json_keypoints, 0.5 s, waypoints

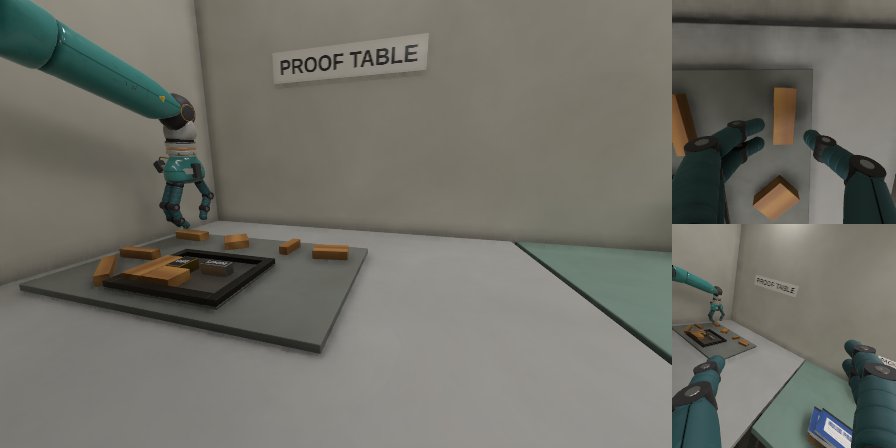R 356 -230 1268, 52 85 -7, 82 -47 33, 126, tips 0 -75 146, 12 74 147, -12 74 147. L 341 740 967, 5 13 -99, 90 43 10, 42, tips 0 30 146, 12 -29 146, -12 -29 146. Base. Head 46 13. Camera 173 67 1094, 68 70 -23, 72 -70 0
{"right": {"points": [292.9, -332.4, 1276.5, 295.7, -195.7, 1243.9, 415.3, -265.0, 1291.4], "thumb": [0.0, -74.9, 145.6], "index": [11.5, 73.6, 146.7], "middle": [-11.5, 73.6, 146.7]}, "left": {"points": [334.3, 725.0, 1086.2, 368.7, 753.7, 970.6, 312.9, 726.9, 964.1], "thumb": [0.0, 30.2, 145.6], "index": [11.5, -29.0, 146.4], "middle": [-11.5, -29.2, 146.4]}, "base": [0.0, 0.0, 0.000], "head": [0.801, 0.234]}

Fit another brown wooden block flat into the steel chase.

{"right": {"points": [292.5, -332.6, 1276.6, 295.3, -196.0, 1244.0, 414.9, -265.2, 1291.6]}, "left": {"points": [348.2, 746.8, 1058.6, 372.5, 758.9, 937.6, 316.1, 731.7, 939.7], "thumb": [0.0, 30.3, 145.7], "index": [11.5, -29.0, 146.5], "middle": [-11.5, -29.5, 146.5]}, "base": [0.1, 0.0, 0.000]}
